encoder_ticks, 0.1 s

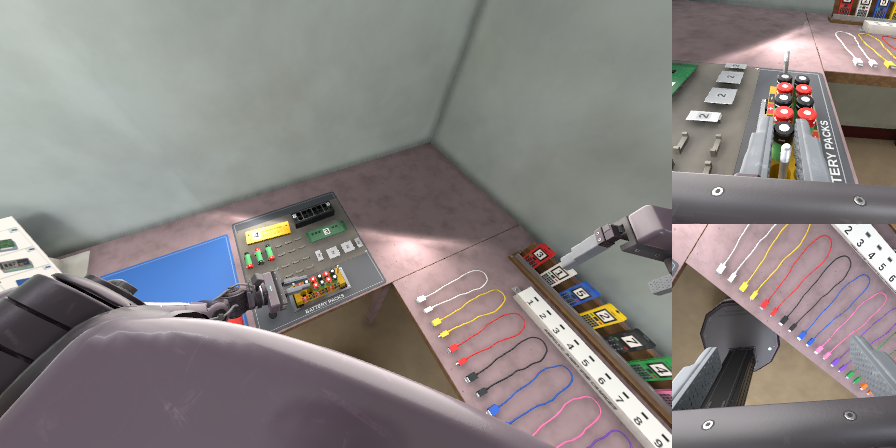R joints -19 130 25 116 -73 33 137, 418 -324 1256, 0 0 -100, 0 -100 0, 110. L joints -6 57 -61 83 25 35 41, 366 221 876, 67 -70 -27, -72 -69 0, 17. Torso joints 908. Base. Head 20 54. Camera 122 25 1609, 54 20 -81, 34 -94 0
1831,3522,2335,3368,1223,2425,3604,110,1977,2697,1351,2988,2337,2451,2520,17,908,0,0,2048,2277,2667

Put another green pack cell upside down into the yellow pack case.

1831,3522,2335,3368,1223,2425,3604,110,1977,2698,1351,2988,2337,2451,2520,32,908,0,0,2048,2277,2667
